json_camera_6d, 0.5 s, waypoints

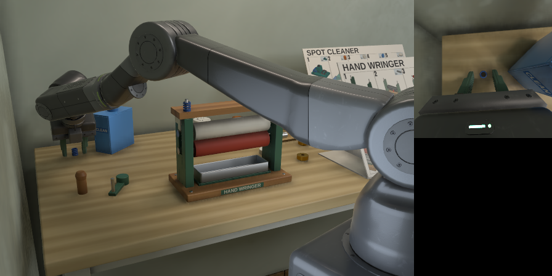R -375 34 1145, -20 68 71, 91 -14 39, 42. Base. Camera 1230, 0 -95 -32
{"arm": {"position": [-0.375, 0.034, 1.145], "rotation": [-0.361, -0.720, 0.592, 0.911, -0.138, 0.388], "gripper": 0.042}, "base": [0.000, 0.000, 0.000]}

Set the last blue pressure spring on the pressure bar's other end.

{"arm": {"position": [-0.374, 0.034, 1.146], "rotation": [-0.362, -0.720, 0.592, 0.911, -0.139, 0.388], "gripper": 0.000}, "base": [0.000, 0.000, 0.000]}
